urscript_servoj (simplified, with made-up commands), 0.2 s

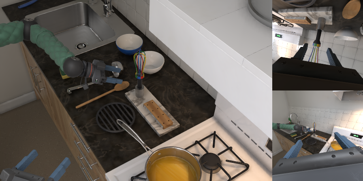R joints 26 46 10 126 -77 64 -35, 650 -322 401, 48 87 -10, 85 -44 28, 110. L joints 52 55 -58 122 9 -71 70, 834 276 152, 93 9 -36, -9 100 1, 65. Torso joints 712. Camera 872 -853 1192, 3 70 -71, 100 -4 -1
right: servoj([0.4588, 0.8018, 0.1803, 2.1928, -1.3490, 1.1212, -0.6022])
right: rq_move(0)
left: servoj([0.9138, 0.9517, -1.0139, 2.1212, 0.1500, -1.2363, 1.2202])
left: rq_move(105)
set_torso([0.712])

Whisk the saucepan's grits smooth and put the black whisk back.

halt
